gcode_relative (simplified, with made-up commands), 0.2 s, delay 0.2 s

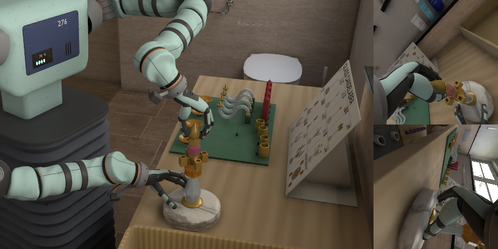R 469 34 36, 80 14 -59, -11 99 8, 79, tips 3 -5 103, 13 87 104, 3 85 105. L 506 38 240, -1 0 -100, -80 -60 1, 24, tips 13 -19 105, 21 -55 106, 6 -57 106. Base. Camera 1036 -834 818, -47 74 -48, 84 55 2

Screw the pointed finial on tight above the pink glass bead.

T1 G91 G1 X0.0 Y0.0 Z0.0 A0.0 B0.0 C0.0 S78.4
T2 G91 G1 X0.2 Y0.0 Z0.2 A-0.5 B-0.1 C-12.3 S3.8
T2 M100 (thumb) 0.3 -4.3 -2.6
T2 M100 (index) -0.7 4.1 -1.4
T2 M100 (middle) -0.6 3.8 -2.3
